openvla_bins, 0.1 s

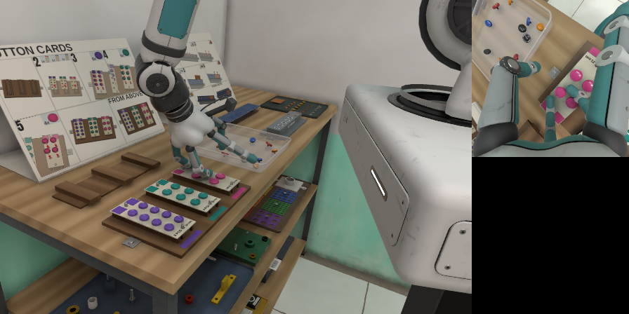R -60 1 810, 34 61 71, -62 72 -31, 62, tips 0 -39 147, 112 -36 130, 23 32 147, -23 32 146, -112 -36 130. Base. Camera 393, 8 -91 -41

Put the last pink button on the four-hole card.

129 126 127 128 128 128 103 128 128 128 129 128 128 128 128 128 128 128 128 128 128 128 128 128 128
